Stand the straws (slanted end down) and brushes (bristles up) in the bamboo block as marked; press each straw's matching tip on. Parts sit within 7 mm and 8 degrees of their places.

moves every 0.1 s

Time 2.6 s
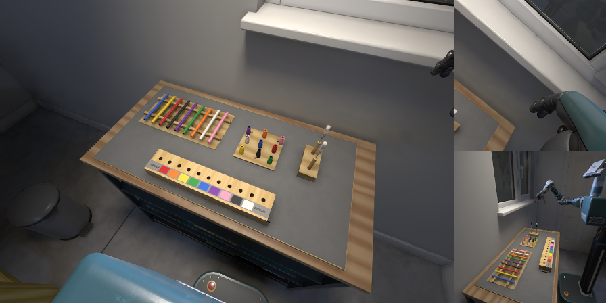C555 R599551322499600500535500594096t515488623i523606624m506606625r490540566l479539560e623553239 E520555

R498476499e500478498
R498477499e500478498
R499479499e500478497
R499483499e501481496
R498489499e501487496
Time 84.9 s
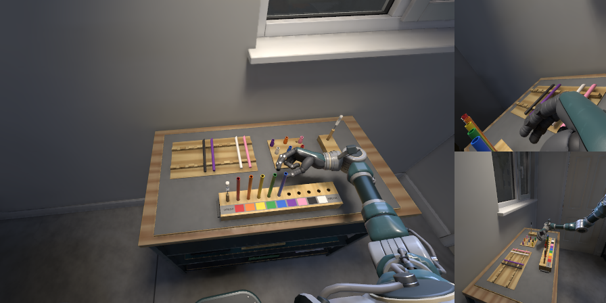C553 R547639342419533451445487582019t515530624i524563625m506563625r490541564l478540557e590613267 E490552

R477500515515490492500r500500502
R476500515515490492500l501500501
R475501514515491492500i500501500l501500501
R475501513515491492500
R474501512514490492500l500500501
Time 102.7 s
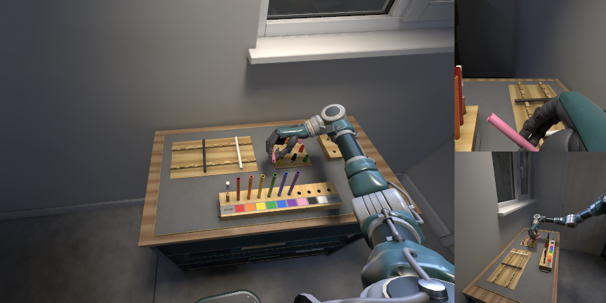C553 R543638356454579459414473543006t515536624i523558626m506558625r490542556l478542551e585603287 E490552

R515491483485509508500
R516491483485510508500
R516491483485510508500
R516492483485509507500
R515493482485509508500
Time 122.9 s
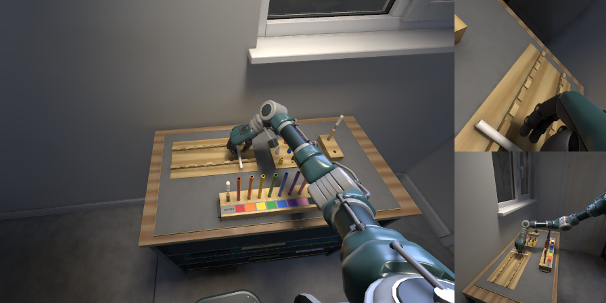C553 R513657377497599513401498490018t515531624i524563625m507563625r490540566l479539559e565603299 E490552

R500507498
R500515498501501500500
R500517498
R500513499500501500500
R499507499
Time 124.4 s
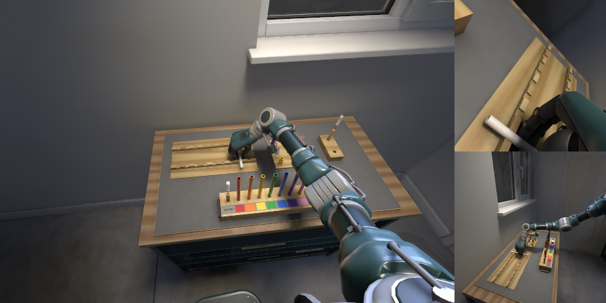C553 R513664376497599513400498491009t515534625i524558626m507558626r490540566l479539559e563605299 E490552

Rt501512496i499496498m499497498r500500497l500500497
Rt501514495i499494498m499495497
Rt501512496m499494497r500500497l501501497
Rt501512496i498493498m500493497r500500497l501501498
Rl501501498
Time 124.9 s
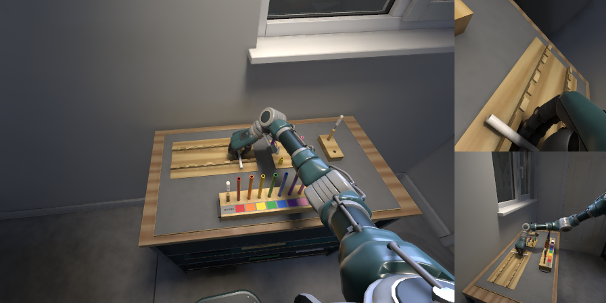C553 R513664376497599513400498491007t515536624i524558626m506558625r490540562l479540556e563605299 E490552

Rr500500497l500500498
R499498499
R500489498r500501497l500500498
R502478497499501501500
R511471494494504504500
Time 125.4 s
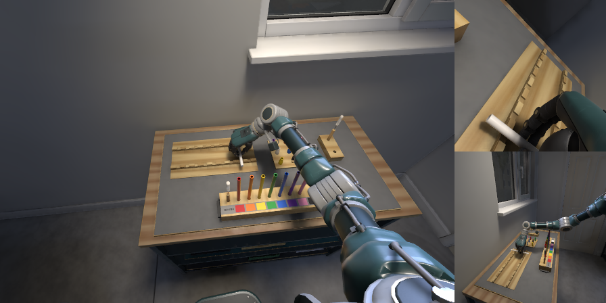C553 R514658376496599512400497492007t515536624i523558626m507558625r490541558l479540553e565604298 E490552

R520469491490508507500r500501498l500501498
R525472489487510508500e522493496
R526477488486510508500e520493496
R527479488486510508500r500502499l500501500
R527481488487510509500
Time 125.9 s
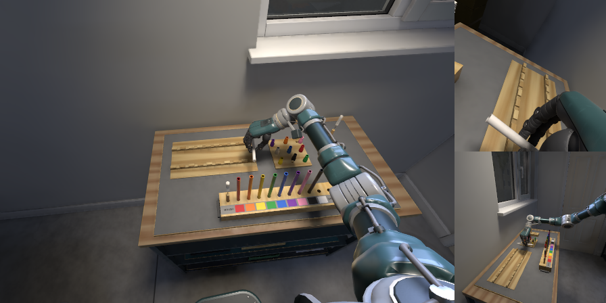C553 R527645370481598490402482512006t515536624i523558626m507558625r490542556l478542551e575602295 E490552

R527482489487510509500
R528484489486510508500
R528485489486510508500
R528486489486510509500
R528487489486509509500
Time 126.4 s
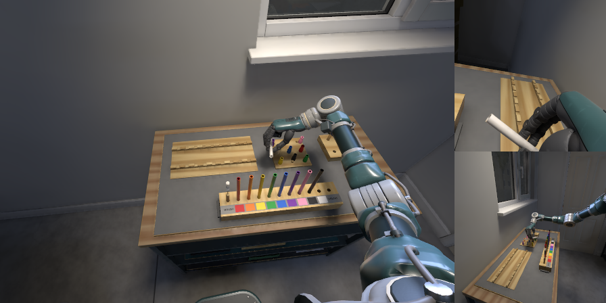C553 R542637364461588471411472536006t515536624i523558626m507558625r490543556l478542551e584600291 E490552

R528488489487509508500
R527489488487510508500
R527491487486510508500
R527492488486510508500
R526492487487510509500
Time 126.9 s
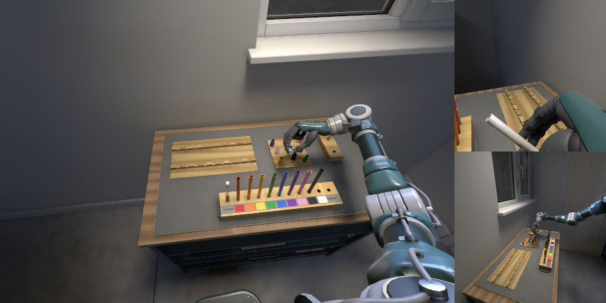C553 R557631358442571460424471558006t515536624i523558626m507558625r490543556l478542551e590599286 E490552

R525493486487510509500
R525494485486509508500
R524495485486509508500
R523496484487510508500
R521497482487510508500
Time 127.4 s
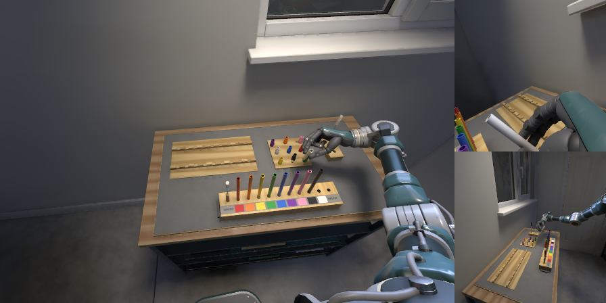C553 R570628350424549457441477577006t515536624i523558626m507558625r490543556l478542551e596600278 E490552

R520497481487510509500
R519498480486510509500
R518499479486510508500e512501477
R516499478487509508500
R514500477487509508500
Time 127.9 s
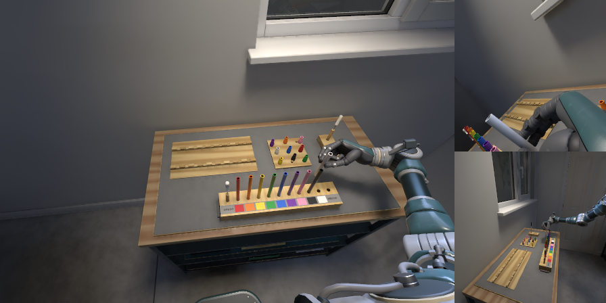C553 R580627340411525462459490591006t515536624i523558626m507558625r490543556l478542551e602602265 E490552

R512501478488509508500
R510502481490507507500
R506506486493505505500
R503509491495503503500
R500506495
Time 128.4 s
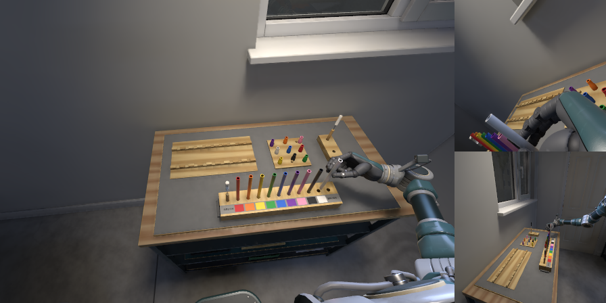C553 R585630334405511469469500595006t515536624i523558626m507558625r490543556l478542551e604604255 E490552

hold
hold
R499499498
R499500498
R500504500500500501500
R499509501500500502500
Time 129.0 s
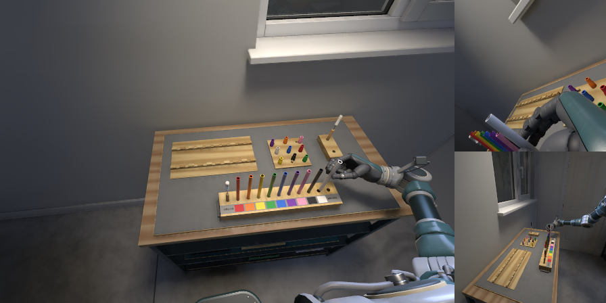C553 R585632334405510469469500595006t515536624i523558626m507558625r490543556l478542551e603605256 E490552

R498509500
R498507499
R499503498
Rt500511496
hold
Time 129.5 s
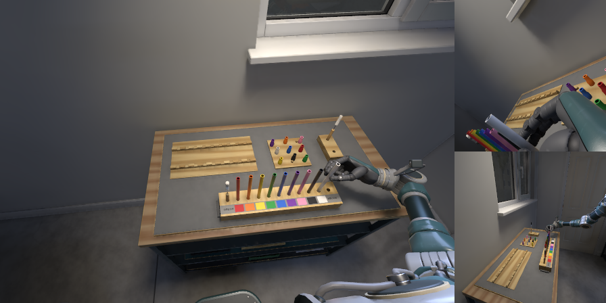C553 R584634334405509469469499595007t515536624i523557626m507558625r490543556l478542551e602606258 E490552

hold
R499503498
R499507497
R499512497
R499514498
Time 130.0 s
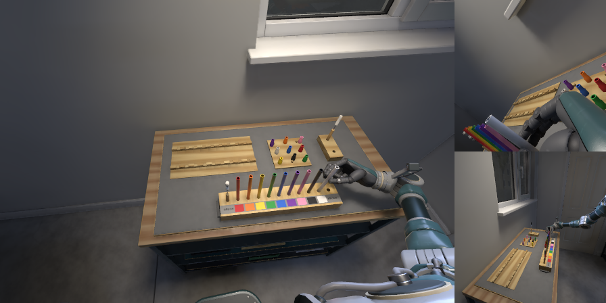C553 R585639334405509469469499595007t514536624i523557626m507557625r490543556l478542551e601606259 E490552

R499513499
R499511499
hold
R498501498
hold
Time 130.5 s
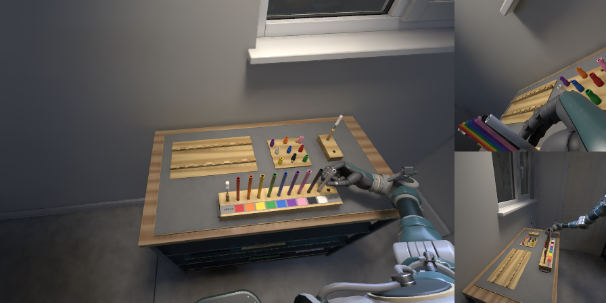C553 R584643334405509469469499595007t515536624i523557626m507557625r490543556l478542551e599607263 E490552

hold
R499499499t501509497i500495498m499496498
R499500500t500503499i500498499m500499499
R498500500t500499500i500501500m500501500
Ri499501500m500501500
R498499500t499498500i499502500m500502500
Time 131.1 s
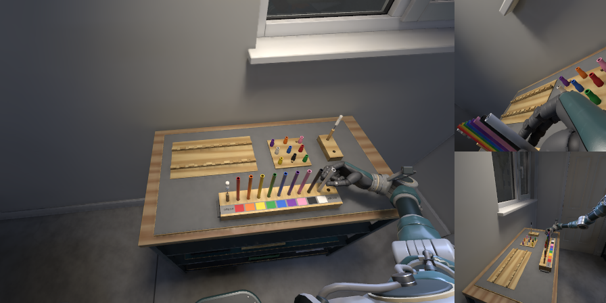C553 R584643334405509469469500595010t515534624i523559626m506559625r490543556l478542551e598607264 E490552

R499497500t499498500i500502500m500503500
R504490502t500494500i500507500m500506500r500499501l500499501
R511481505500501499500t500494500i500508500m500507500r500499502l500500503
R518472510500503497500i500506500r500498506l500499504
R522470515500505494500t500497500r500499504l501498506
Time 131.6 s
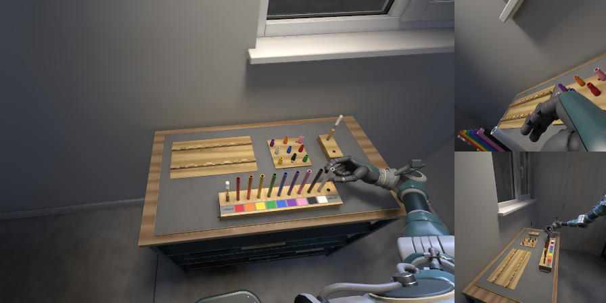C553 R589636337405511471470500596024t514528624i523567626m506566625r490542558l478541554e601604265 E490552

R520479518499508490500r500497504
R515489520499510486500r500498503l500500502e514485497
R512495520499511484500r500499503l500500502
R511497520499512484500
R511498521499512485500r500501503l501499502
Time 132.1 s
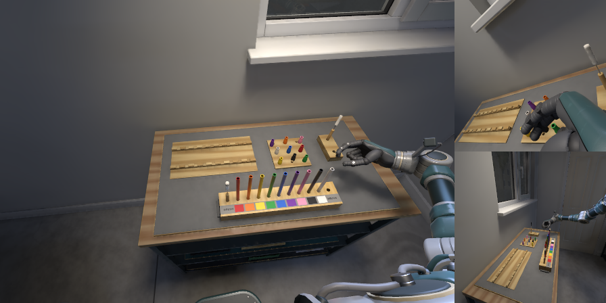C553 R598631349407534487489507599026t514526624i523567626m506567625r490539564l478540559e608597262 E490552

R511499521499512485500r500500502
R511500521499512484500r500501501
R511501520499512484500
R511500520499511484500
R510502520498511485500
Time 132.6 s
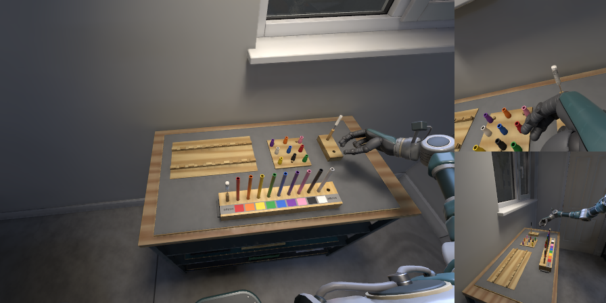C553 R605632362419558505513510599026t514526624i523567626m506567625r490540566l479539560e611592260 E490552

R511502521499512485500
R511503521499512484500
R510504521499512484500
R509506521499512484500
R510508521499512484500e500492514
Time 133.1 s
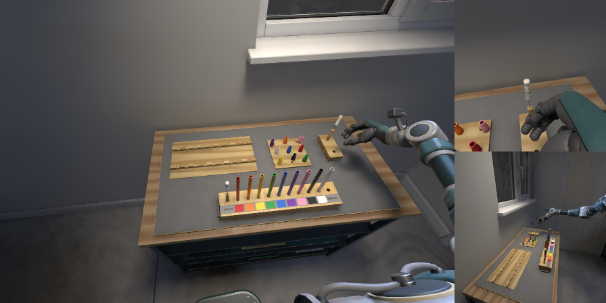C553 R612636375441578518536506593026t514526624i523567626m506567625r490540566l479539560e613587263 E490552

R510508521499511484500e498493517
R510509521499511485500
R510510521499512485500
R507511521499511486500
R503512519499509488500
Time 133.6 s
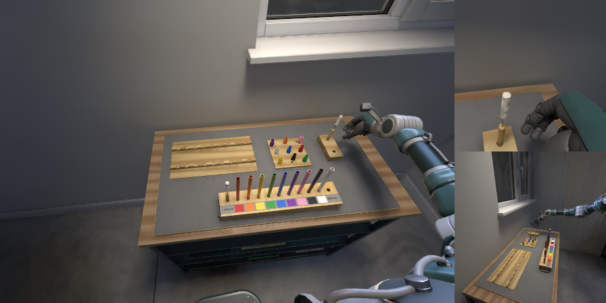C553 R618641386465590525553497585026t514526624i523567626m506567625r490540566l479539560e610586272 E490552

R497512515499506491500
R493511510500503495500
R494506504500501498500
hold
hold
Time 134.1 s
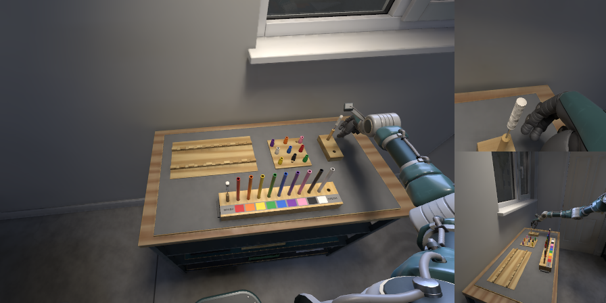C553 R617646393476594526558493581026t514526624i523567626m506567625r490540566l479539560e605589277 E490552

hold
hold
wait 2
R498499499e492510502
Re487517502
R497500498e485519503
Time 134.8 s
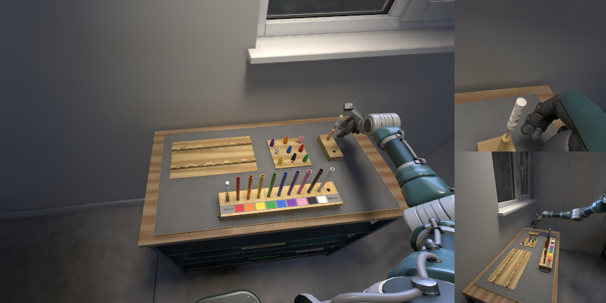C553 R617646393476594526558493581026t514526624i523567626m506567625r490540566l479539560e602593277 E490552

R498498499e484517504
Re483516505
R498498499e483514506
Re482513506
Re485510506
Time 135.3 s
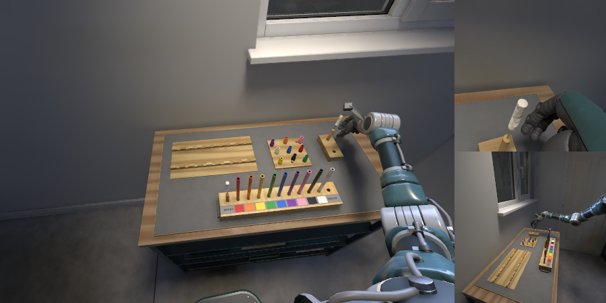C553 R617646392476594526558493581026t514526624i523567626m506567625r490540566l479539560e594602279 E490552

hold
hold
hold
R494504503
R489509507
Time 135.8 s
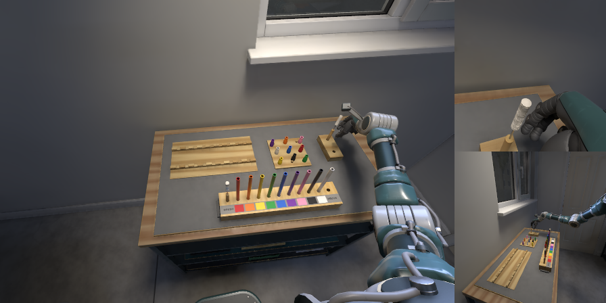C553 R616647393477594526558493581026t514526624i523567626m506567625r490540566l479539560e592603280 E490552

R486509508
R488505506501500499500
R492501503
R496499500
hold
hold
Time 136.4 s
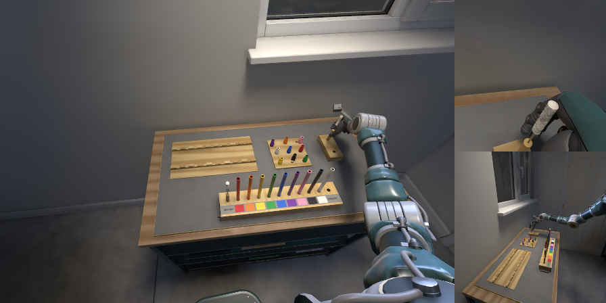C553 R612650396477594526558492581026t514526624i523567626m506567625r490540566l479539560e589604282 E490552

Rt501502500i501497500m500498500
Rt501505500i501494500m500496500
Ri500494500m500496500
Rt500504500i500494499m500496500
Rt500503500i500494499m500496500
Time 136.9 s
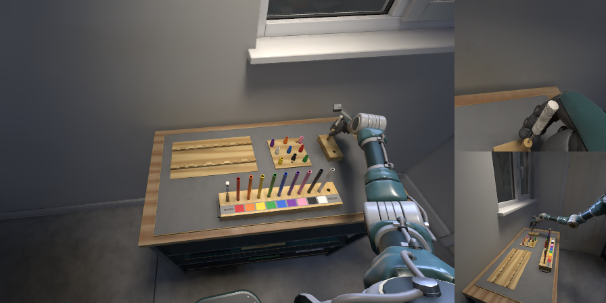C553 R612650396477594526558492581015t515531624i524560625m506562625r490540566l479539560e589604282 E490552

Rt500503500i500495500m500496500
Rt500504500i500496500m500495500
Rt500504500i500496500m500495500
Rt500504500i500495500m500495500
Rt500499500i500495500m499500500
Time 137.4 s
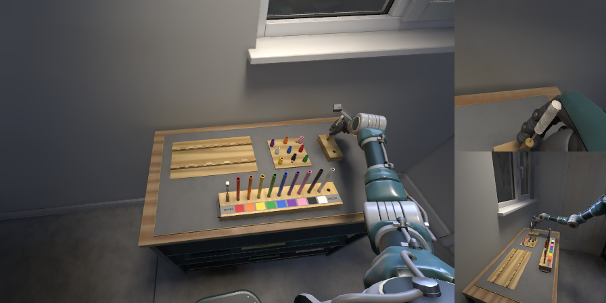C553 R612650396477594526558492581005t515535625i524553626m507556626r490540566l479539560e589604282 E490552

Rt500503499i499500499m500499499l500500499
Rt500508497i499499498m500497498r500500498l500500497
Rt500507498i499501499m500497499r500500497
Rt500505499l501500497
Ri500499500r500500497l501500498
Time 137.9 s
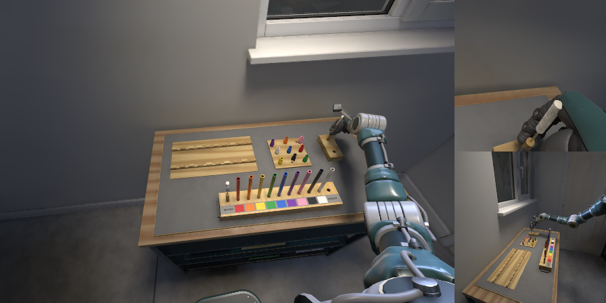C553 R612650396477594526558492581004t516536624i523554625m506557625r491540563l479539556e589604282 E490552

Rl500501498
Rr499501498
R499497498
R499489498r500501498l500501499
R499480499
